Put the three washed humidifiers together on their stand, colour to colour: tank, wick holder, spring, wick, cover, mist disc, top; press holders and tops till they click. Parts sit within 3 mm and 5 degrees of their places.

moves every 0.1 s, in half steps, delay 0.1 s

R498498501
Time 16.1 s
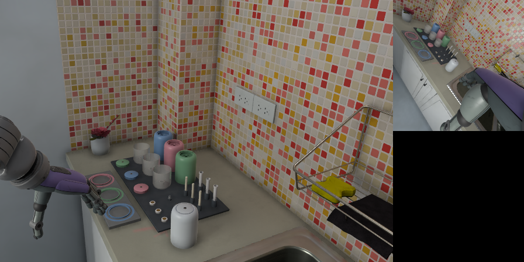C524 R443615388500600500566500575093t515490622i521603619m504605623r487605619l472601598e405573374

B505502500
B516507500
B530514500
B541519500
B546520500
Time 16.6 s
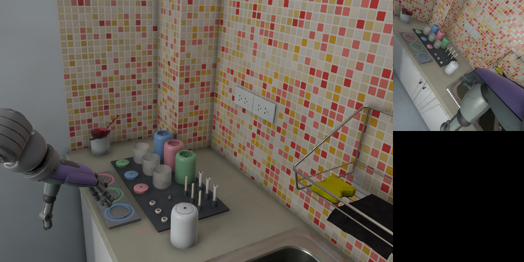C524 R447615401500600500566500575093t515490622i521603619m504605623r487605619l472601598e409573387

R500500500 B545519500
B535516500
B522510500
B509504500
hold
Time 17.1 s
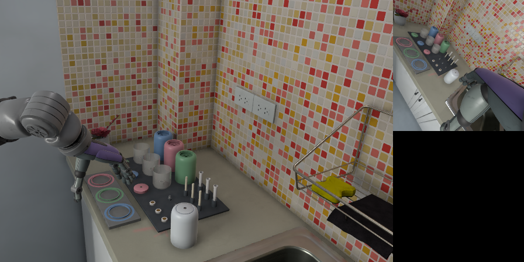C524 R452615418500600500566500575093t515490622i521603619m504605623r487605619l472601598e414573403

hold
hold
hold
hold
Rr500497501
Ri501500500m501500500r500478503l501490505
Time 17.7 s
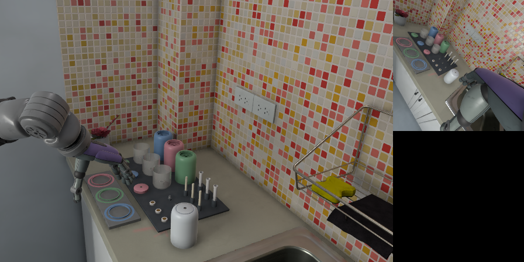C524 R452615417500600500566500575093t515490622i521603619m504605623r487605619l472601598e414573403

Ri502500500m502500500r501450493l503466506
Ri502500500r503434467l507442491
Rr503452460l508446473
Rl506465468
Rr501494485
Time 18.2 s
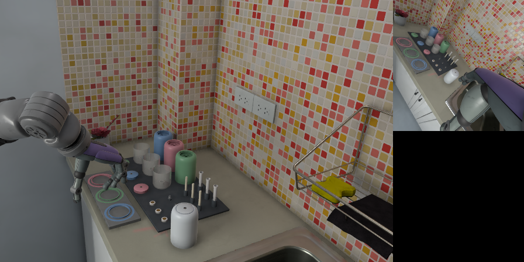C524 R452615417500600500566500575093t515490622i523603619m506605623r490535589l478540587e414573403

Rr501497493
R499502508500502500500t500503500i500498501m500498500r501498495l501499496
R501510532500508500500t500505500i500496501m500495500
R505518561500514500500t500505500
R505526588500520500500t500505500m500495500
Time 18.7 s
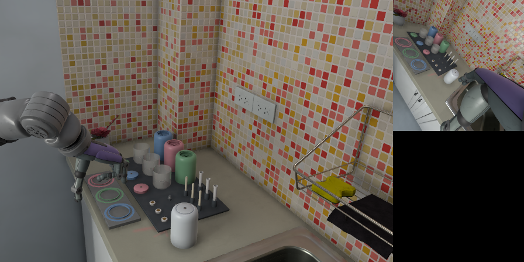C524 R452617421500600500569500573092t515494622i523601620m506602623r492532578l481532571e413574408

R506532605500524500500m500496500l501500500
R506536612500526500500i500497501
R509536613499528498500
R507536614500528497500
R507536614502526499500
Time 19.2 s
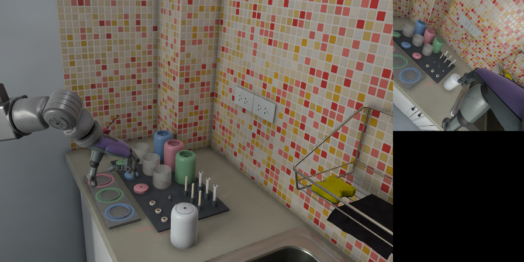C524 R454625447499600499583501556085t515498622i523597621m506597623r492532578l482532571e409582435

R507536611502526499500
R507536611500526500500
R506534612500526500500
R507536614502526499500
R509536613500528497500
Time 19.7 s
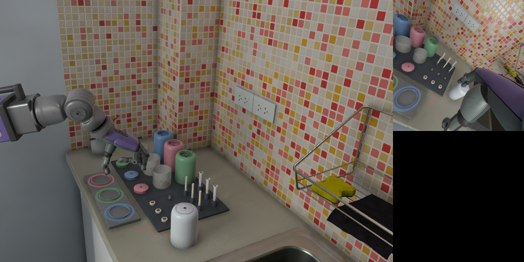C524 R456635475499600500593501536084t515498622i523596621m506597623r492532578l482532571e407590462

R507536611500528497500
R507534611502526499500
R507534611502526499500
R507534611500526500500
R507536611500526500500
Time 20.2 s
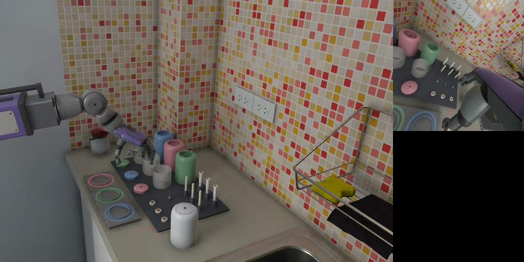C524 R458644503500600500599500513084t515498622i523596621m506597623r492532578l482532571e408597490

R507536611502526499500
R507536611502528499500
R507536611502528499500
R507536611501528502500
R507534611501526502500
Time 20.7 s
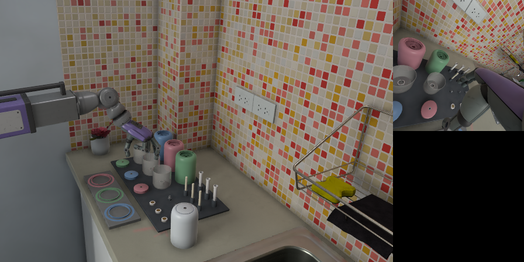C524 R460653531500600500599500489084t515498622i523596621m506597623r492532578l482532571e412605520

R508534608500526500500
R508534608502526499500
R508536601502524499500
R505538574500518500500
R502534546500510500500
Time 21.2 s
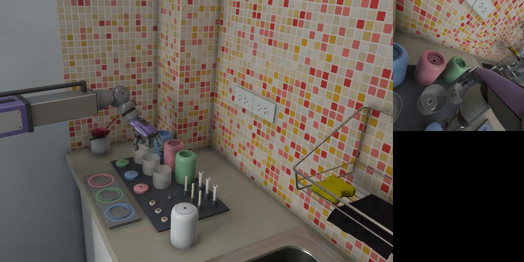C524 R462663558500600500595500468084t515498622i523596621m506597623r492532578l482532571e417613548

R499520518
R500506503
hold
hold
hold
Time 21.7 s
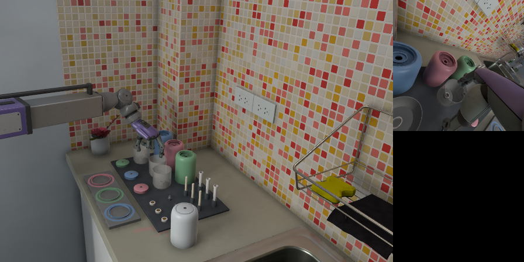C524 R462667562500600500594500465084t515498622i523596621m506597623r492532578l482532571e417615551

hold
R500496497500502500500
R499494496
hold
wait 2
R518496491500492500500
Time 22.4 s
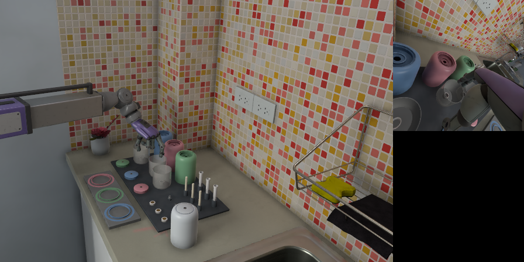C524 R462666562500600500593500464084t515498622i523596621m506597623r492532578l482532571e417615551

R538496484502486499500
R543504484502486499500
R531514487500490500500
R517514493
hold
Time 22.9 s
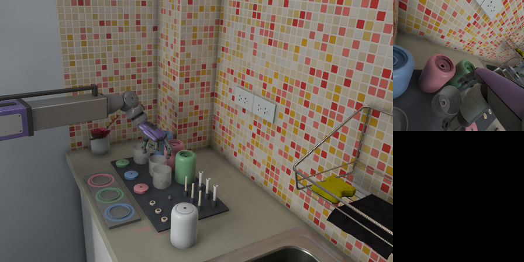C524 R470668559500600500596500473084t515498622i523596621m506597623r492532578l482532571e423617547

R500498497502500499500
hold
hold
R499510498
R499520498t500502500i500489502m501498500
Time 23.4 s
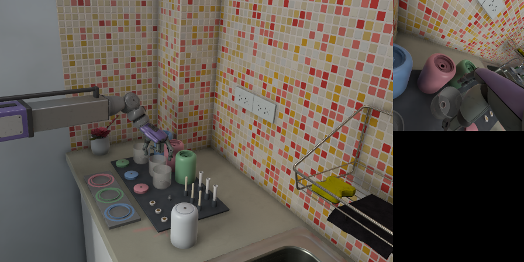C524 R471668559500600500596500473084t515498622i523596621m506597623r492532578l482532571e423617547

R499526498t500505500i500487502m501495500
R499522498t500508500m500492500
R499512498t500510500m500490500
Ri501500500m500499500
Rt500503500i500496500m500501500r500499498l501500499
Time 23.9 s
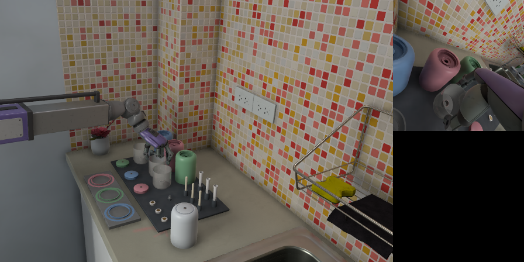C524 R470674559500600500596500473068t515504622i523586623m506588623r492532578l482532571e423621547

Rt500508500i499492500m500499500r500499496l501499496
Rt501511500i499489500m500495500l502499496
Rr500499496l502499496
Rt501516499i499486500m500492499r500499496l502500496
Ri499485500r500499496l501499496
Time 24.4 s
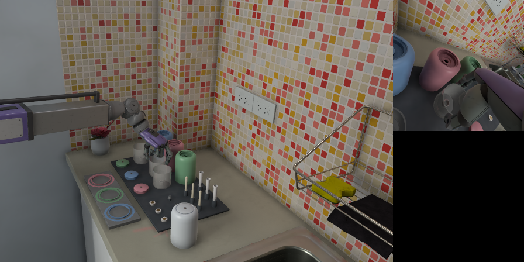C524 R470674559500600500596500473065t515505622i524585623m506586623r492530574l483531566e423621547

Rt502517499r500499496l501499496
R492488496r500499496l501499496
R482468493
R455460483500502500500r500499496l500500498
R421470471500504500500
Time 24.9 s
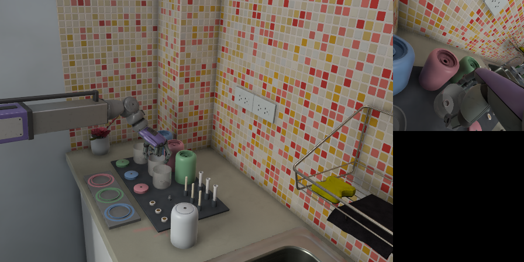C524 R468670559500600500596500473064t515505623i524584623m506585623r492529569l484530560e420617545

R393482462500506500500r500499496l500501498
R382486458500506500500
R381486456
R382486458500506503500r500501498
R383488459500506503500
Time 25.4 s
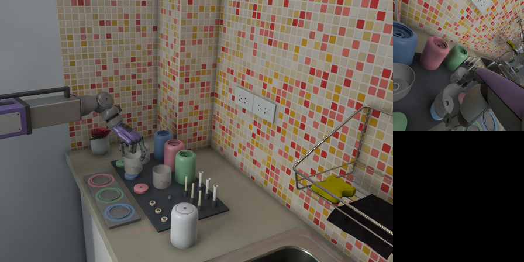C524 R442666549501600500595499469064t515505623i524584623m506585623r492528566l483531557e393614535

R385490458500506500500
R401504464500504500500r499500498
R434526474
R468534487500502503500
R489522496
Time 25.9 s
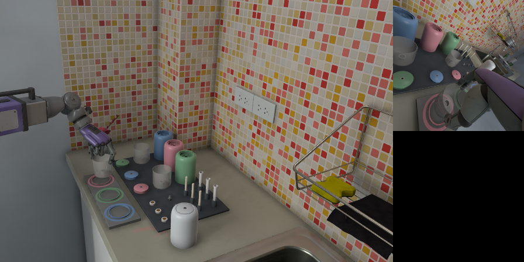C524 R419668541501600501594499466064t515505623i524584623m506585623r492528565l483531557e375617528

R497506500
hold
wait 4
R502500499
hold
hold
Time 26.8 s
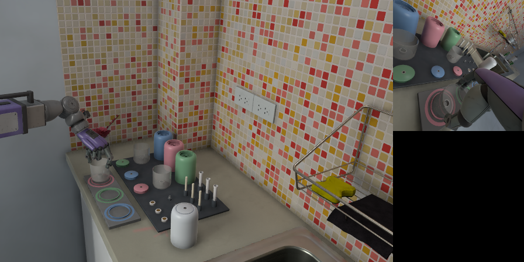C524 R418670541500600500594500465064t515505623i524584623m506585623r492528565l483531557e375618528

hold
R499504498503500500500
R500510500504500499500
R502512499
R500512497503500500500t502513499i498489500m500496500
Rt501504500i499496500m500499500r500500499
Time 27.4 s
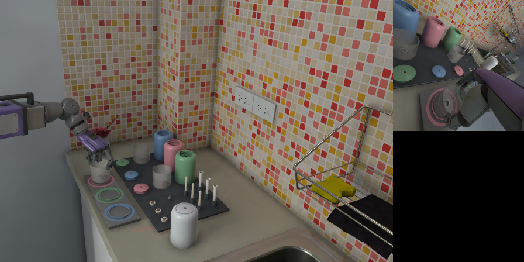C524 R418672542500600502594500465064t515505623i524584623m506585623r492528565l483531557e375619527

Rt500499500i500501500m500501500r501500500l501500500
Rr499500500l499500500
Rt499499500m500501500r499500500l499500500
Rt499499500i500501500m500501500l500500501
Rt500497500i500502500m500503500l501500500
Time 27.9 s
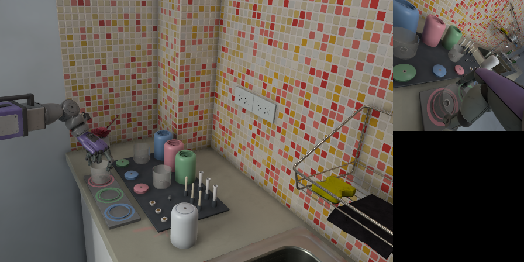C524 R418672541500600503594501465069t515503623i524587623m506587623r491528565l482531557e375620527

Rt500494499i500507499m500507500r500500503l501500502
Ri500508498m500509500r500501506l501499506
Rt500498500i500506499l500501509
Rl500501506
Rt500501500r500501503l500501503
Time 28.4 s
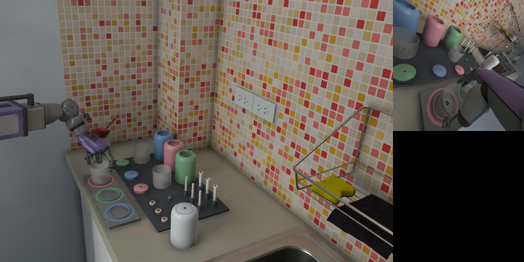C524 R418672541500600503594501465083t515498622i524595622m507596623r492529572l482531564e375620527

Rr500501503l500501502
Rr500501503l500501502
Rr500501503l500501502
Rr500501503l500501502
Rl500500505
Rl500500504
R503486500t500499500i500501500m500501500
R505460504
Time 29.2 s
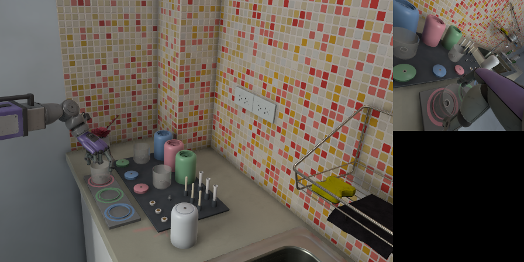C524 R418672541500600503594501465082t515499622i524595622m507596623r492531578l482532570e375619527

R519452526500502500500
R543468558498504501500
R563488585497506500500
R573496595499506498500
R574498597499506498500
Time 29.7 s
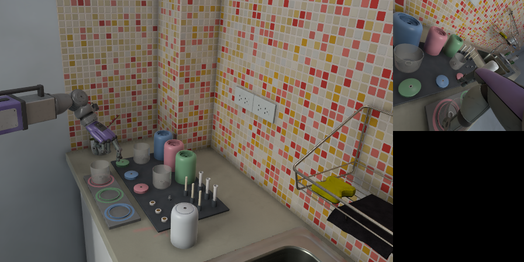C524 R428665554500600502593501462083t515498622i524596621m507597623r492531578l482532570e386614544

R573500595500504500500
R571500597500504500500
R571500597500506500500
R562504581
R546516558499504498500
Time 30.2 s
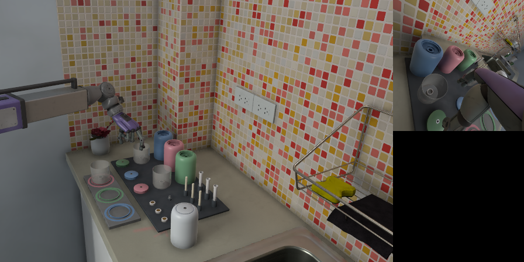C524 R446666579499600500591501458083t515498622i524596621m507597623r492531578l482532570e405614569

R527518533
R509510513
hold
hold
hold
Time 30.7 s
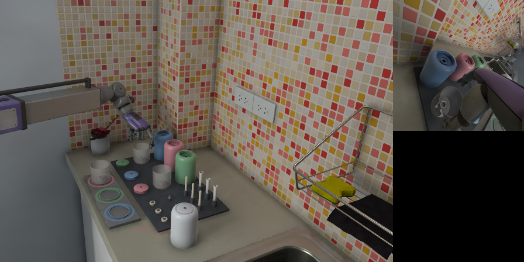C524 R451669585500600499590500457083t515498622i524596621m507597623r492531578l482532570e408617574

R500510497
R500520497t500502500i500498500m500498500
R500526497t500505500i500495501m500494500
R499522498t500508500i500492501m500491500
R499512498t500510500i500490501m500490500
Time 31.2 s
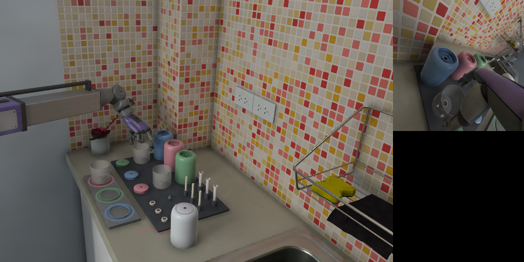C524 R451673585500600500590500457077t515501622i524593622m507593623r492531578l482532570e408621574

Rt500503500i500494501m500499500
R500498497t500505500i499493501m500499500r500499498l501500499
Rt500511500i499491501m500496500r500499496l501499496
Rt501515499i499490500m500493499l502499496
Rr500499496l502499496
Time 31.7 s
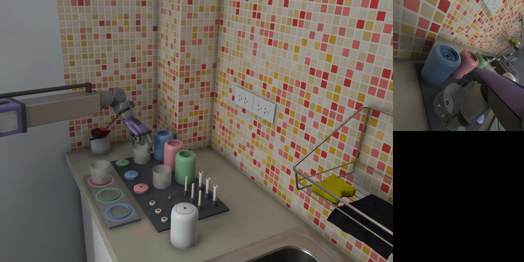C524 R451674585500600500590500457065t515506622i524586623m506587623r492531575l483531567e408622574

Rt501516499i499489500m500494500r500499496l502500496
Rr500499496l501499496
Rr500499496l501499496
R499484496r500499496l500499496
R498460494
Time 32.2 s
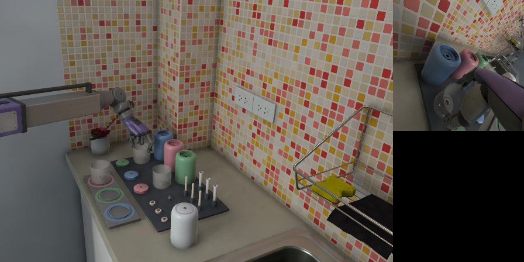C524 R451673585500600500590500457064t515506622i524586623m506586623r492529570l484530560e408621574

R494440482r500499496
R488432459r500499496l500501499
R482440431
R474456405
R470470388r500500497l500501499
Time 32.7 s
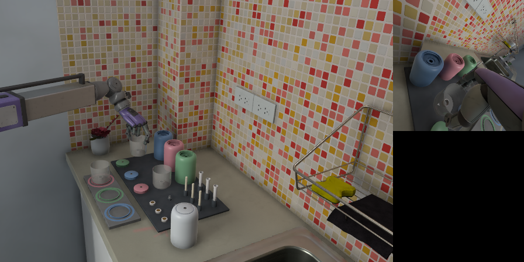C524 R447660573500600500590500457064t515506622i524586623m506586623r492528566l483530558e404609562

R468476382
R468476382
R466474383
R468476382500500500500
R468476382
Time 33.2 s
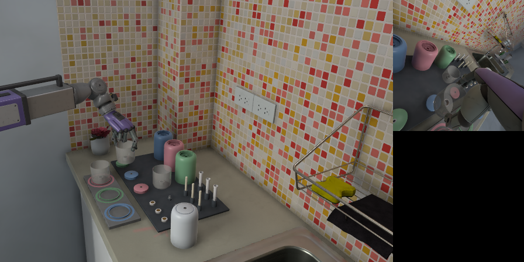C524 R439654544500600500590500457064t515506622i524586623m506586623r492528564l483531556e394604534

R468488382
R468506389
R474534407r500501498
R483562436
R490576463
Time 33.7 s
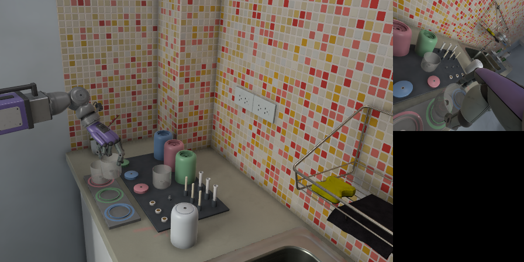C524 R432659519500600501590500457064t515506622i524586623m506586623r492528564l483531556e386609512

R495572484
R498552494
R500526500
hold
hold
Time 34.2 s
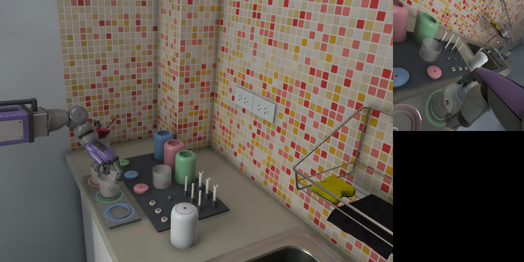C524 R432670518500600500590500457064t515506622i524585623m506586623r492529563l483531556e386618510

hold
R499504498498500501500
R499512498498500504500
R499514498
R500512497t501512499i499492500m500496499
Rt500504500i500497500m500499500r500500499
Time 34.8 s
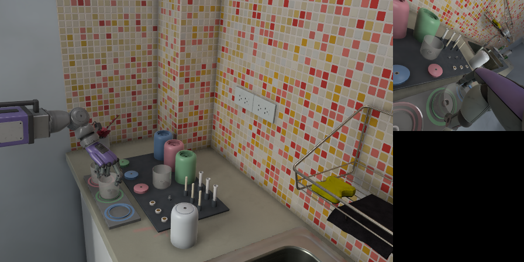C524 R432673517499600499590501457065t515506622i524586623m506586623r492529563l483531556e386619511

R502502499t500499500i500501500m500501500r499500500
Rr499500500
Rt500499500i500501500m500501500r500500499
Rt500499500m500501500r501500500
Rt500497500i500503500m500503500
Rt500493499i500507499m500506500r500500503l500500502
Ri500508499m500508500r499500503l500500507
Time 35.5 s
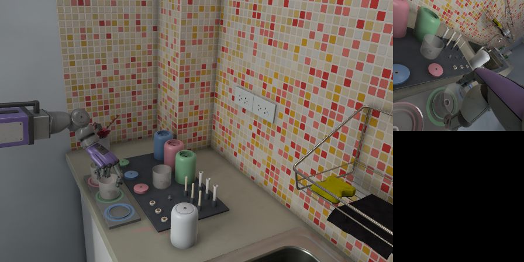C524 R432673517499600499590501457074t515501622i524591623m507590623r493529565l483531557e386620511

Rt500497500r499501509l500500510
Rr499501506l500500505
Rt500501500r499501504l500501507
Rr499501503l500501506
Ri499500500r500501503
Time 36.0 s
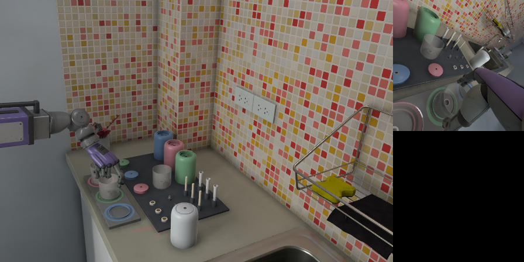C524 R432673517499600499590501457082t515499622i524596621m507596623r491530574l482531567e386620511

Rr500501503l500501502
Rr500501502l500501502
R500484500
R500460500
R522452509t500499500m500501500
R556466526
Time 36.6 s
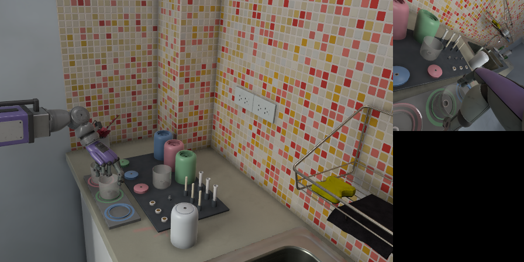C524 R432668518499600499590501457082t515499622i523596621m507596623r491531578l482532570e388615511

R588486542
R601496550502500499500
R603498548
R601498550500500497500
R601498550500500497500
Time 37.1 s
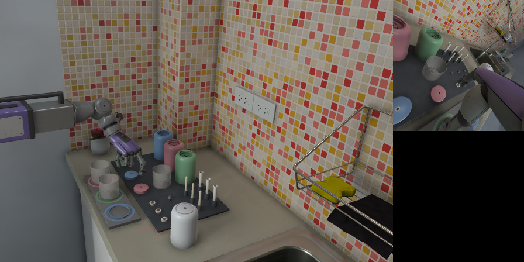C524 R454665529498600499590501457083t515498622i523596621m507597623r491531578l482532570e411614524

R603500548
R588506542
R564516530
R535520517
hold
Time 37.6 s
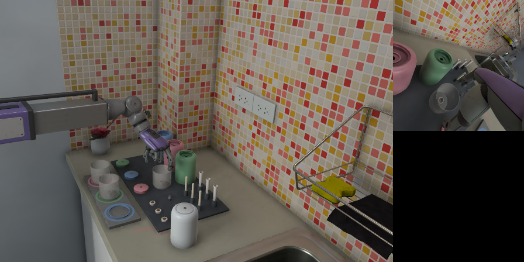C524 R475668539499600499590501457083t515498622i523596621m507597623r491531578l482532570e429616534

hold
R498498497502500499500
R499498498
R499500498
R499508498
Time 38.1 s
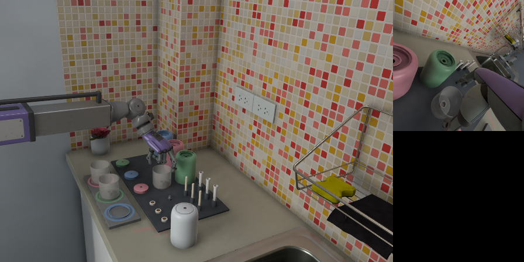C524 R476669539500600500590500457083t515498622i523596621m507597623r491531578l482532570e429617533

R499520498t500502500i500498500m500499499
R499524498t500505500i500495501m500496500
R499524498t500508500i500492501m500492500
Rt500510500i500490501m500490500
R499504498t500507500i500495501m500498500
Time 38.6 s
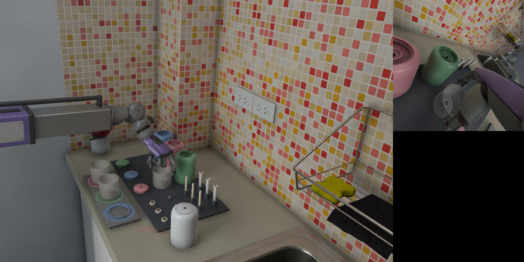C524 R476674539500600500590500457071t515504622i523590622m507591623r491531578l482532570e429621534

Ri500494501m500499500r500500498l501500500
Rt501509500i500491501m500498500r500499496l501499497
Rt501513500i499489501m500494500l502499496
Ri499490500r500499496
Rt501516499i499488500m500494500r500499496l502500496
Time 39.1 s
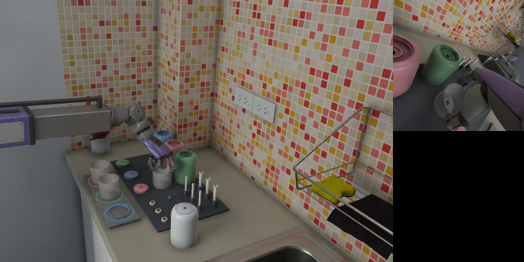C524 R476674539500600500590500457065t515507622i524587623m507587623r492531575l483531567e429621533

Rr500499496l501499496
Rr500499496l501499496
R499488496r500499496l501499496
R498466494r500499496
R487454479r500499496l500500498
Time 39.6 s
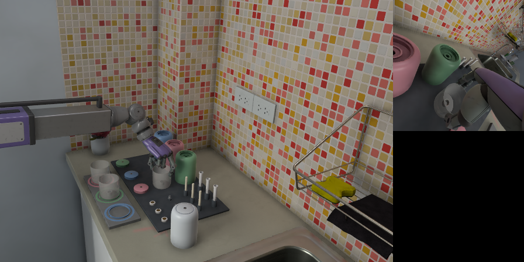C524 R476673539500600500590500457065t515507622i524586623m507586623r492529570l484530561e429619533

R470460455r500499496l500500498
R453476433
R444488417r500500496l500501499
R439496411
R437500407
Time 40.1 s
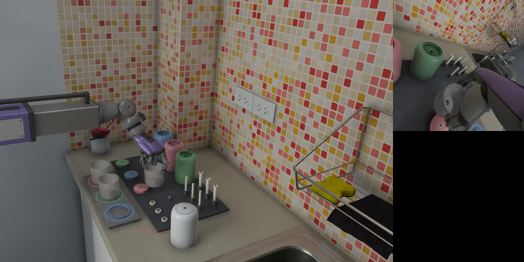C524 R467666526500600500590500457065t515506622i524586623m507586623r492528566l483530557e417615518

R438500409
R439500411500500500500
R439502411
R440502412
R449508424
